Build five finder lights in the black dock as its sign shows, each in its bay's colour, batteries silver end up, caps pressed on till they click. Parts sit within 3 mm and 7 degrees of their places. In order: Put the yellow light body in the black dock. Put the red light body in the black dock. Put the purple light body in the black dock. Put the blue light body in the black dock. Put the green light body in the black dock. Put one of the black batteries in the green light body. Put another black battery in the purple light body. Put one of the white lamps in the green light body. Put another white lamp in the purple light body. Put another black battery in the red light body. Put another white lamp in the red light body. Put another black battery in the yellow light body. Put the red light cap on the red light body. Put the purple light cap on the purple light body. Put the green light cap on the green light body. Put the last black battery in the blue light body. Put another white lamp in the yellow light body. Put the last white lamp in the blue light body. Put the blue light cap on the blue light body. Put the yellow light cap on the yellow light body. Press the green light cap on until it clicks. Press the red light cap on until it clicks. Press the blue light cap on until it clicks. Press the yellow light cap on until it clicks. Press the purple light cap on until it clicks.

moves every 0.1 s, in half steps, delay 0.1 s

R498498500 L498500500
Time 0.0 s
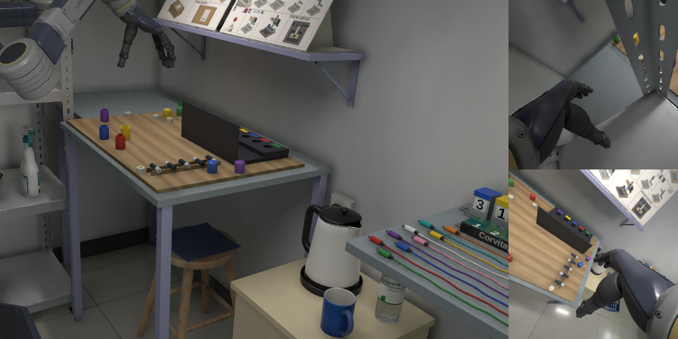C520 R437551577500600500583500556096t515488623i521606624m504606625r487607622l472604602e394547503 L320574747500600500417500444096t515512623i521394624m504394625r487393622l472396602e339534675

Lm500502500
Li498500500m500519499r500511501l500502501
Li496500500m500544485r500542494l502524507
Li495500500m502555462r502563467l506554496
Lm502541456r503551448l507561468
Li498500500m502517469r502523457l505538455
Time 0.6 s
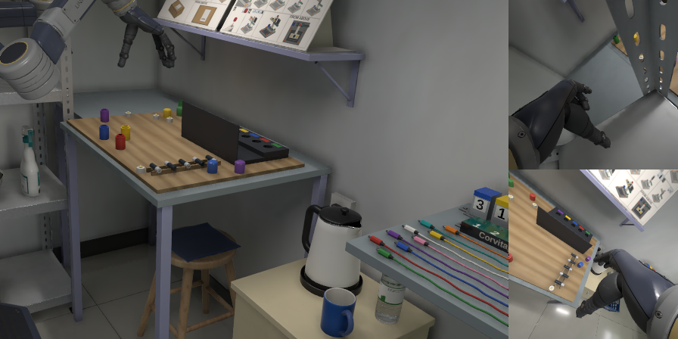C520 R437551577500600500583500556096t515488623i521606624m504606625r487607622l472604602e394547503 L320575747500600500417500444072t515512623i516396624m506455585r490460581l478459586e339534675

Ll501511465
Lm500501494l500500486
Lm500500496r500500498l500498495
Rm500498500 Lr500500498l500499497
Ri498500500m500481499r500489501l500498501 Lr500500498
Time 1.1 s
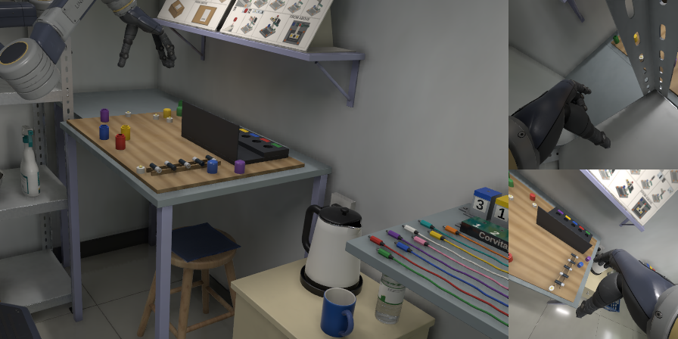C520 R437551577500600500583500556096t515488623i521606624m504606625r487607622l472604602e394547503 L320575747500600500417500444072t515512623i515395624m506456575r490461569l478461561e339534675

Ri496500500m500456485r500458494l502476507 Lr500500498l501500499
Ri495500500m502445462r502437467l506446496 Ll501500499
Rm502459456r503450448l507439468 Lr500500498
Ri498500500m502483469r502477457l505462455 Lr500499499
Rl501489465 Lr500499499
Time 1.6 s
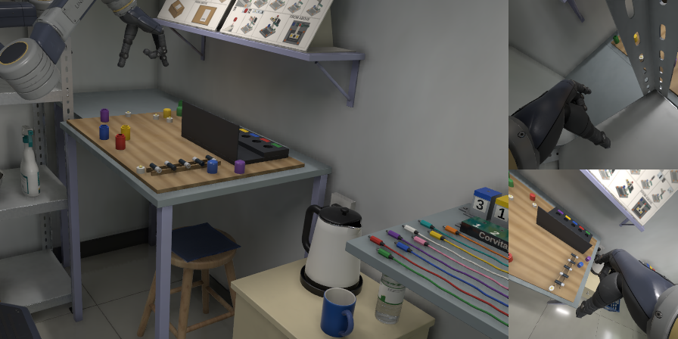C520 R437551577500600500583500556071t515488623i516604624m506544581r490540575l479538577e394547503 L320575747500600500417500444072t515512623i515395624m506456575r490460567l479461560e339534675

Rm500499494l500500486
Rm500500496r500500498l500502495 Lt500499500i500501500
Rr500500498l500501497 L485510483498502504500t500491502i500509502
Rr500500498 L467528458493506510500t500488501i500512501
Rr500500498 L454536439491510515500t500485501i500515501e509518487
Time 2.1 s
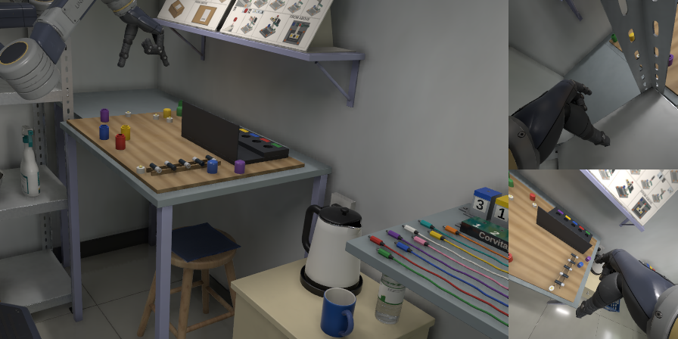C520 R437551577500600500583500556072t515488623i515605624m506544575r490539569l478539561e394547503 L316578743496600498416495446060t515505625i516403625m506456575r490460566l479461560e340536675

Rl501500499 L452534427491512515500t500489500i500512500e511488479
L457530416489514515500t500489500i500512500e514466469
Rr500501499 L464522408491514517500t500488500i500512500e517464457
L484512405493512512500t500489500i500505500e525472440
R498500498r500501499 L512506405494508506500t500497500i500504500e529486422
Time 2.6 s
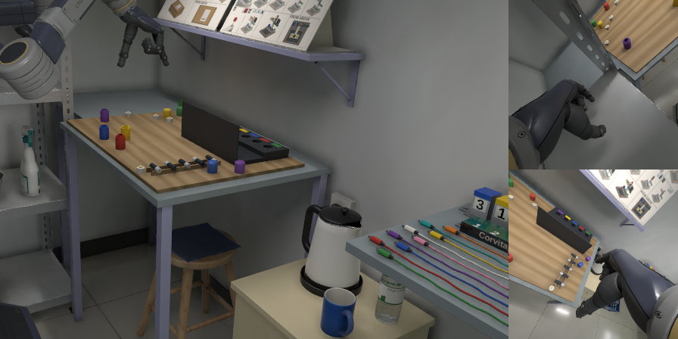C520 R437551577500600500583500556072t515488623i515605624m506544575r490540567l479539560e394547503 L306585719482598492412480457032t515486625i516422625m506456575r490460566l479461560e344530664

L535502410t500498500e530500406
L549498415500498500500t500501500e527504388
L561496422502494496500t500490498i500512498m500500498r500500498l500500499e519504377
L570494432502490494500t500498500i500501500m500500499r500500499l500501500e508506369
L575494443504486492500t500491499i500508499m500500499r500500499l500500499e495512374
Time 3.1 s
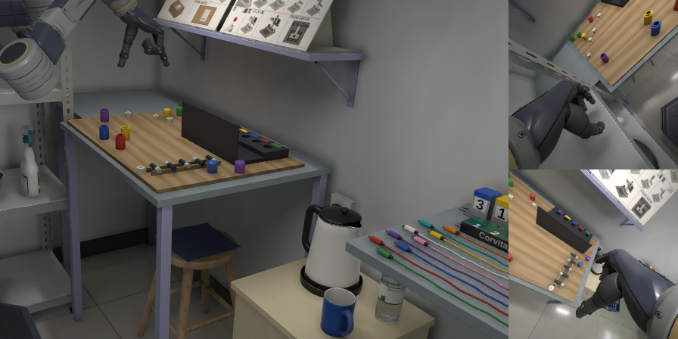C520 R437551576500600500583500556072t515488623i515605624m506544575r490540566l479539560e394547503 L323584695484598492414482453023t515480624i516428625m506456573r490460565l479461559e350531633

L577492453505486490500t500503501i500495501m500500501r500500501l500500501e485514379
L568492464504488492500t500503500e480512399
L554494473504492492500
L539496482504496494500
L523496491502496496500i499499500
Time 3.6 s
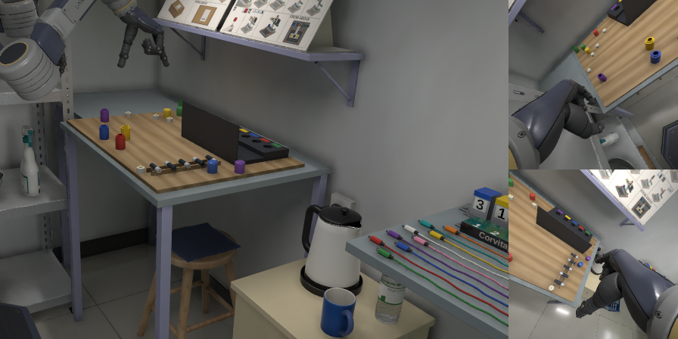C520 R437551576500600500583500556072t515488623i515605624m506544575r490540566l479539560e394547503 L339583687491599495417490445027t515483624i516424626m506456574r490460566l478461560e345534608

L510498495
hold
L498500500
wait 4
L494500500
hold
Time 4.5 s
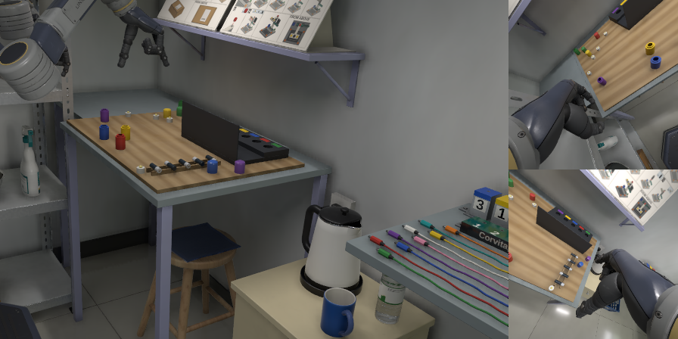C520 R437551576500600500583500556072t515488623i515605624m506544575r490540566l479539560e394547503 L341583686492600495417490445028t515483624i515424626m506456574r490460566l478461560e345535606

L494498502
L496498502
hold
hold
B504495499
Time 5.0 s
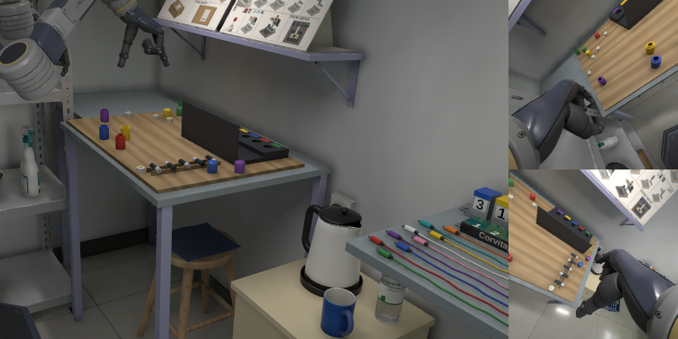C520 R437551576500600500583500556072t515488623i515605624m506544575r490540566l479539560e394547503 L340582687492600495417490445028t515483624i515424626m506456574r490460566l478461560e345535607

B511487498
B518478498
B524470497
B530463495
B534457494
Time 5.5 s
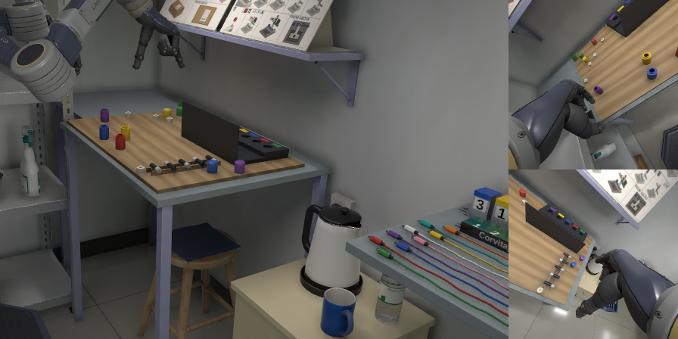C520 R453551570500600500583500555072t515488623i515605624m506544575r490540566l479539560e409547497 L357583681492600495417491445028t515483624i515424626m506456574r490460566l478461560e361535601

B537453494
B540451494
B541449494
B540449494
B539451494
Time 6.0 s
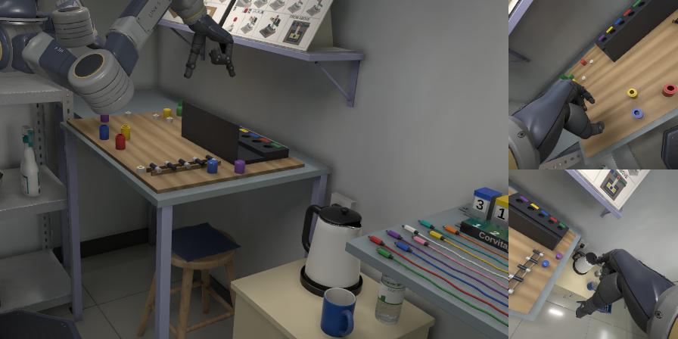C520 R490551554500600500585500553072t515488623i515605624m506544575r490540566l479539560e441547484 L397583667492600495415490448028t515483624i515424626m506456574r490460566l478461560e395535589

B536455494
B532460495
B528466496
L492500502 B523473497
B516480498
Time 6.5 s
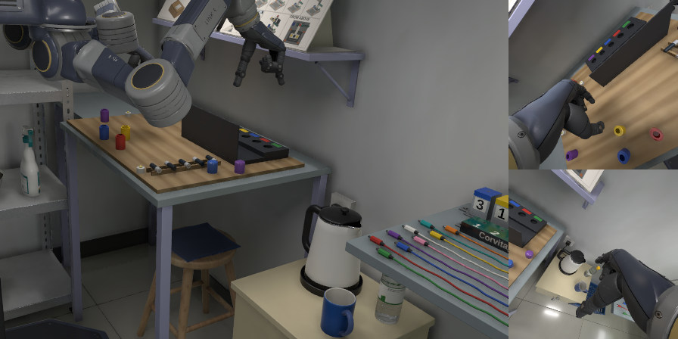C520 R512551544500600500586500552072t515488623i515605624m506544575r490540566l479539560e465547473 L421582659492600495415490449028t515483624i515424626m506456574r490460566l478461560e421535579

B509489498
hold
hold
hold
hold
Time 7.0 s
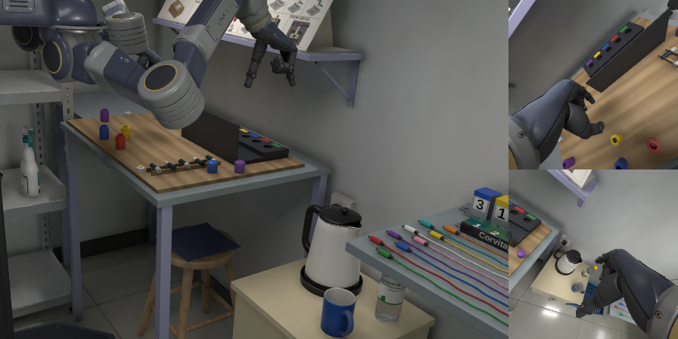C520 R514550543500600500586500552072t515488623i515605624m506544575r490540566l479539560e468547471 L423582658492600495414491449028t515483624i515424626m506456574r490460566l478461560e425535578

hold
hold
hold
hold
hold
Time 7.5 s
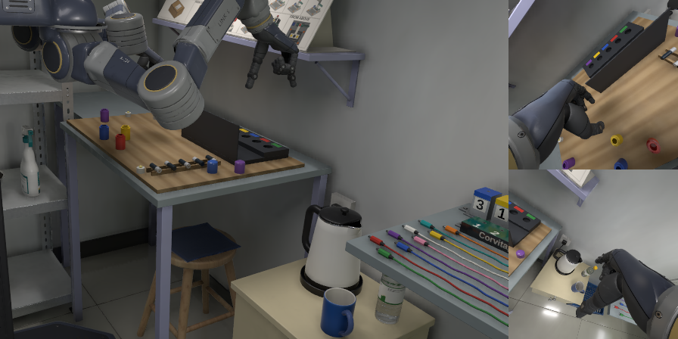C520 R515551542500600500586500551072t515488623i515605624m506544575r490540566l479539560e468547471 L425583657492600495414490449028t515483624i515424626m506456574r490460566l478461560e424535577

hold
hold
L498498504500498498500
L497492512502494496500
L493486520504490494500e507512514
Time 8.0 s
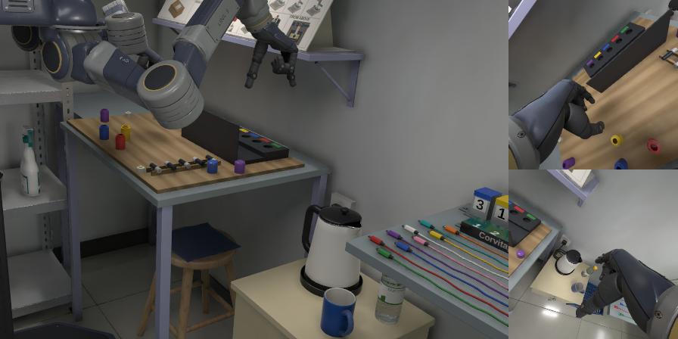C520 R515551542500600500586500551072t515488623i515605624m506544575r490540566l479539560e468547471 L425582659493600496415492447028t515483624i515424626m506456574r490460566l478461560e425534578

L490480529504484492500e511518517
L488476539505480490500e512512527
L487468545505478488500e516516533
L483462551507474484500e516518541
L479456557511470481500e515522545
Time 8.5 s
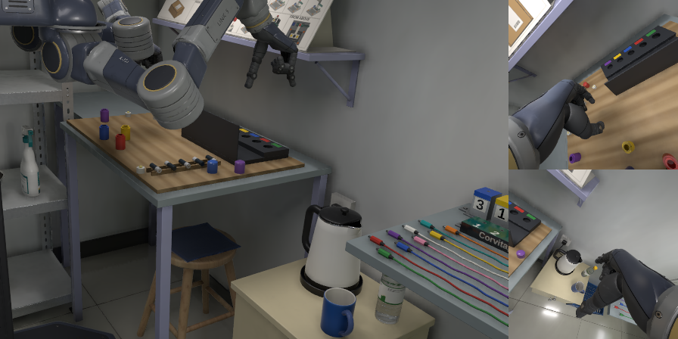C520 R515551542500600500586500551072t515488623i515605624m506544575r490540566l479539560e468547471 L422574670504600501427504432028t515483624i515424626m506456574r490460566l478461560e429539587

L474448564513466479500e513526555
L468442564513466477500e514528563
L462436564515466475500e512530569
L456430565517464475500e508534574
L452424561519464475500e503534578
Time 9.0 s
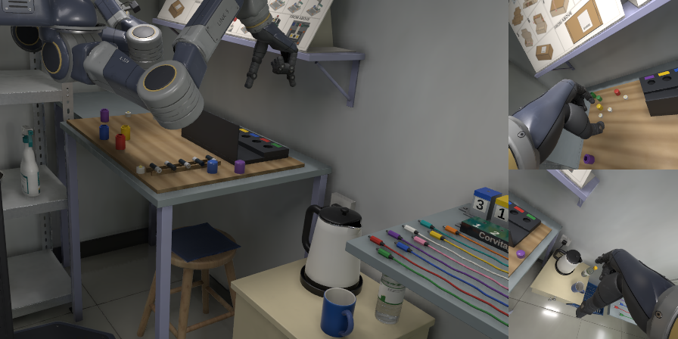C520 R515551542500600500586500551072t515488623i515605624m506544575r490540566l479539560e468547471 L414557688523596518456527414028t515483624i515424626m506456574r490460566l478461560e432546605

L447420557522466473500e497536582
L445416549524468473500e489540589
L446416541525470475500e481540589
L448418535525472476500e471542592
L450420527525476478500e462546598
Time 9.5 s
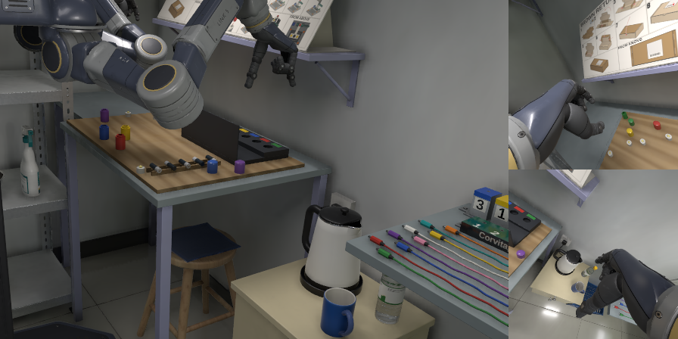C520 R515551542500600500586500551072t515488623i515605624m506544575r490540566l479539560e468547471 L401533702535581547492553415028t515483624i515424626m506456574r490460566l478461560e428556630

L455426519525480480500e452544595
L463434510523484483500e443544590
L470444506519488485500e433544588
L478456503517490489500e425544581
L488470501514492493500e416546571
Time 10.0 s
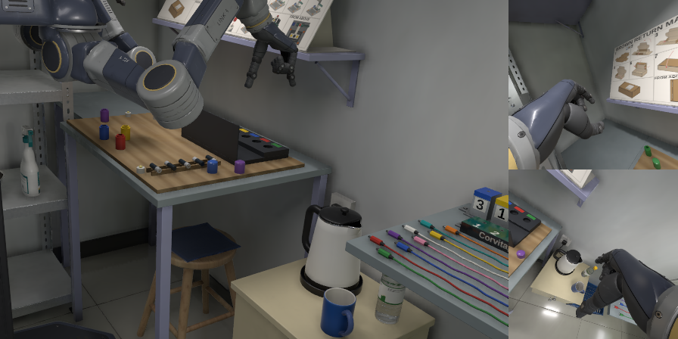C520 R515551542500600500586500551072t515488623i515605624m506544575r490540566l479539560e468547471 L392516706537564567513568428028t515483624i515424626m506456574r490460566l478461560e412567655

L500486496510498495500e408544564
L523498485508508502500e409544549
L558506463511520513500e424538533
L590516435515536523500e445534513
L609528411518546529500e460528504
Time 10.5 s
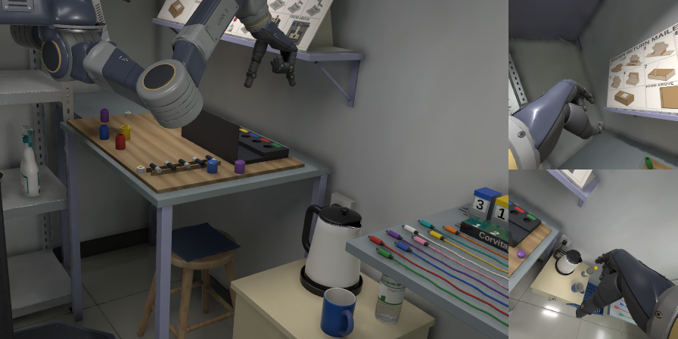C520 R514551542500600500586500551072t515488623i515605624m506544575r490540566l479539560e468547471 L405516698541560569498576435028t515483624i515424626m506456574r490460566l478461560e390578667

L608536403518548535500e464520506
L595542412521548543500e461510512
L578540435525544549500e449496523
L564540462529538554500e436484534
L551546485527532556500e426474536
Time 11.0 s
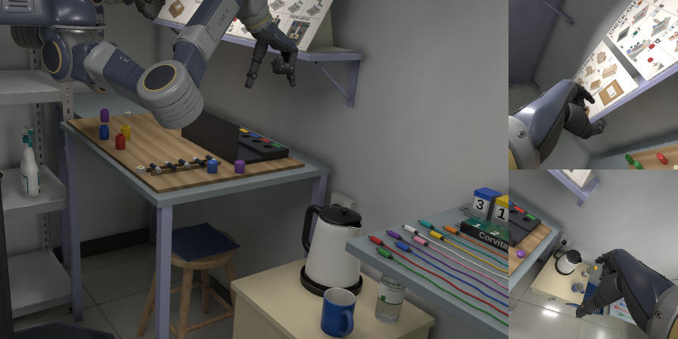C520 R515551542500600500586500551072t515488623i515605624m506544575r490540566l479539560e468547471 L429528678540564565443573463028t515483624i515424626m506456574r490460566l478461560e376579673

L538556504521526555500e418470535
L519560521511516547500e414468529
L496556540500504534500e411468521
L475546558493490520500e413470513
L462538566489482513500e418472507
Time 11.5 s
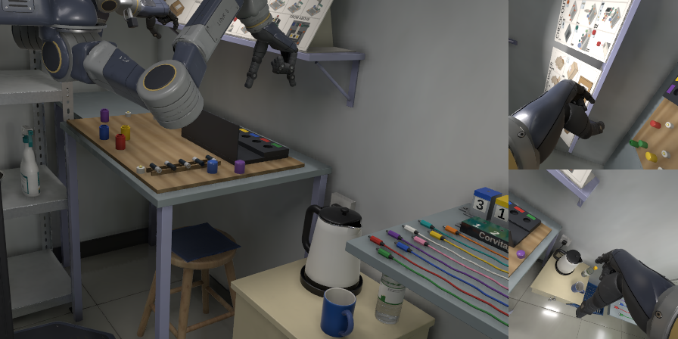C520 R515551542500600500586500551072t515488623i515605624m506544575r490540566l479539560e468547471 L432544686519572566416547473028t515483624i515424626m506456574r490460566l478461560e353570680

L456534567488478507500e426472498
L452532563488476505500e426474496
L447532559488476505500e433474492
L447530553488476505500e441476491
L449528545490478503500e447478487
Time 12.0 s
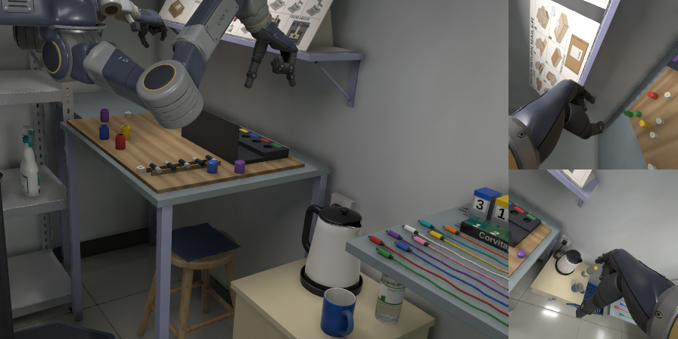C520 R515551542500600500586500551072t515488623i515605624m506544575r490540566l479539560e468547471 L418554703500580559422538450028t515483624i515424626m506456574r490460566l478461560e333563678

L450526539492480502500e453480487
L454522535492482502500e461482488
L460520528492486502500e467486488
L465516522494488500500e471488488
L471512516496490500500e479490491
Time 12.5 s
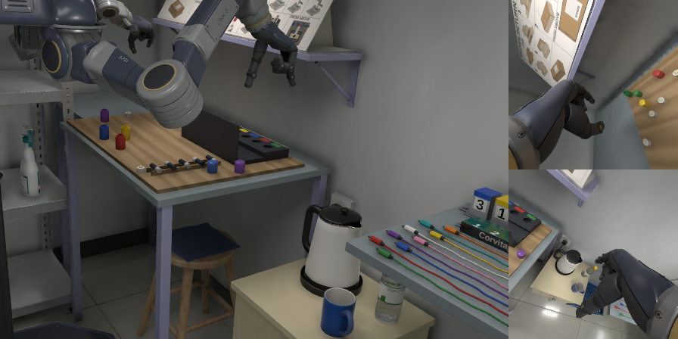C520 R515551542500600500586500551072t515488623i515605624m506544575r490540566l479539560e468547471 L406561712490585552431532435028t515483624i515424626m506456574r490460566l478461560e322559674

L479508511498492500500e488494495
L488504507e492496496
L494500502500498500500e498496500
Le502498502
hold
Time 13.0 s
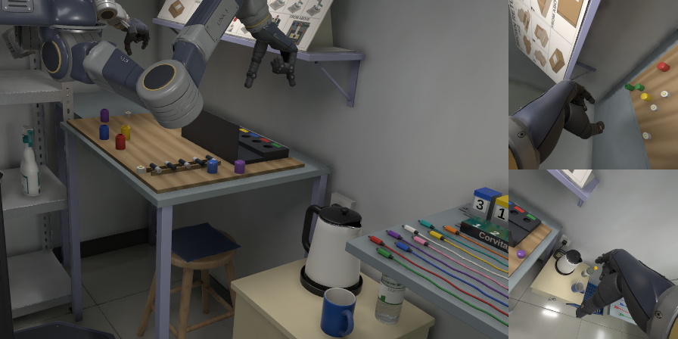C520 R515551542500600500586500551072t515488623i515605624m506544575r490540566l479539560e468547471 L403562714488585551434531432028t515483624i515424626m506456574r490460566l478461560e320558673

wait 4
L500498496
hold
hold
hold
R485506509502500502500t500506502i500494502 L498506492494504500500t500499500i500501500
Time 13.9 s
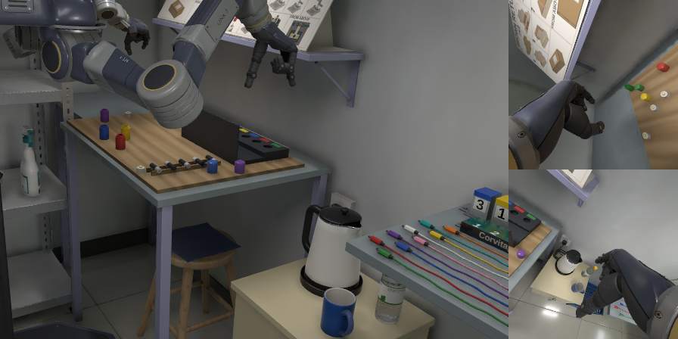C520 R515551542500600500586500551072t515488623i515605624m506544575r490540566l479539560e468547471 L403562713488585551433531432028t515483624i515424626m506456574r490460566l478461560e320558674

R471516522504498504500t500512501i500489501 L499512486490508501500
R456524535508496506500i500488501 L499518480484514499500
R442530543510496507500t500511500i500489500 L498524474478518497500
R433538552513496509500t500511500i500488500e500532508 L498528470474520498500
R427542556513494511500t500512500i500488500 L500530468472522498500
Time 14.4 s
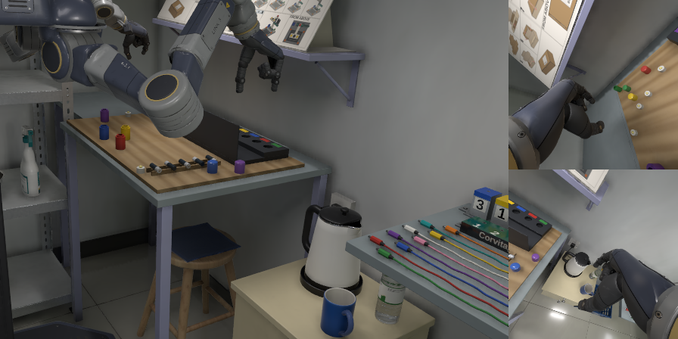C520 R504557551495600506584501554050t515502624i516590626m506544575r490540566l479539560e468554473 L404567708494592539426522437026t515482624i515424626m506456574r490460566l478461560e317562671

R425542559513494511500t500512500i500489500 L502534466472524498500
R425542561515494511500t500510500i500495500 L502534466472524498500
R425544561515494511500t500503500i500495500e503540524 L502534466472522498500
R425544559513494511500t500502500e504536526 L500534466470522498500
R423544559513494511500t500498500i500499500e504540530 L500534466470524498500
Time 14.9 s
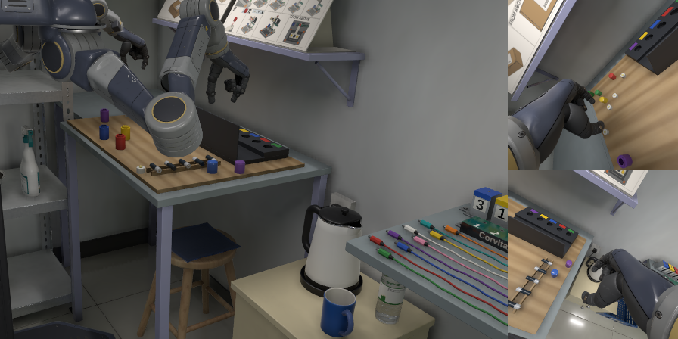C520 R483570569484597518581502558029t515516625i516577626m506544575r490540566l479539560e470565479 L405577698501599513414508450026t515482624i515424626m506456574r490460566l478461560e316569666

R423542559515494511500t500508499i500491499m500500498r500500498l500500499e502542534 L502534466472524498500
R425542559515496511500t500502500i500499500m500500499r500500499l500499500e502544536 L502534466472524498500
R427544558513496509500t500508499i500493499l500500499e500544540 L502534466472524500500
R425544559513494509500t500498500i500504500m500500501r500500501l500500501e497546542 L504534466472522500500
R425544559515494511500e491548543 L502536466470522498500
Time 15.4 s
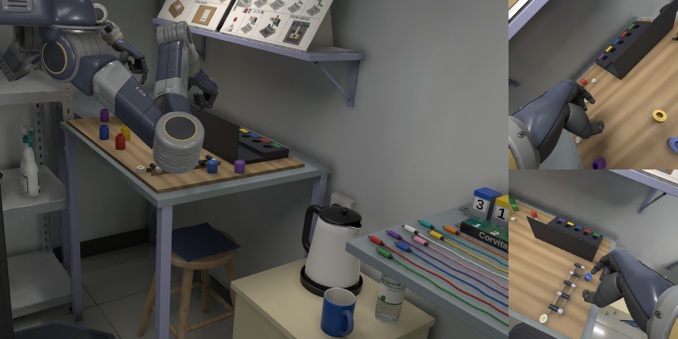C520 R460583588472591530577503563021t515522624i516571625m506544574r490540566l479539559e470577490 L406588687502598483404497473026t515482624i515424626m506456574r490460566l478461560e318576664

R425544559515494511500e489550545 L502536466470522498500
R425542559515494511500i499501500e483550547 L504536466472524498500
R425542559515496509500e477552545 L504536466472524498500
R427544558515496509500e471550544 L504536466472522500500
R427544558513494511500e466550542 L504536466472522500500
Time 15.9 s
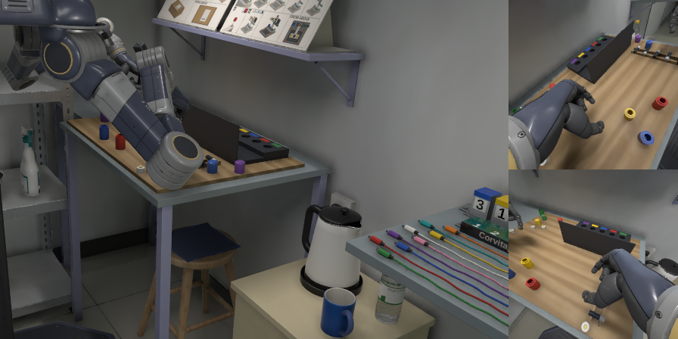C520 R441594604462584539574502567026t515518624i515575625m506544574r490540566l479539560e465591503 L407597678498591458400495494026t515482624i515424626m506456574r490460566l478461560e323582663

R425544559513494511500e462548540 L504536464472524498500
R425544559515496511500e458546537 L504536464472524498500
R429544558515496509500e456542533 L504536466472522500500
R439538550512496507500 L504530470476518499500
R452530537508496508500 L505524476482516499500
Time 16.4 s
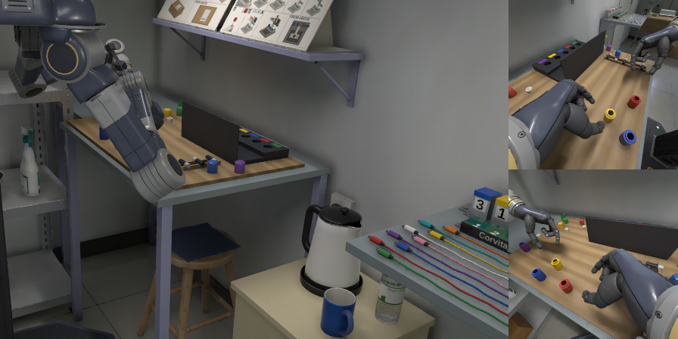C520 R420606621452574547570501571026t515518624i515575625m506544574r490540566l479539560e453603513 L408607668487576437401497516026t515482624i515424626m506456574r490460566l478461560e329587663

R469520524506498506500 L503516482488512499500
R483510513 L501508488492506498500
R490504505 L500502492
R498500500502500500500
hold
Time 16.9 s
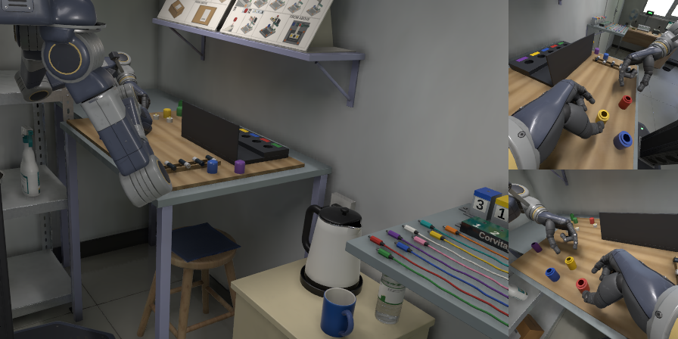C520 R414610626449571549569500572026t515518624i515575625m506544574r490540566l479539560e449605515 L408610664483571431403500524026t515482624i515424626m506456574r490460566l478461560e332589662

hold
hold
hold
R500498496
hold
R500498496
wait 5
L497502482
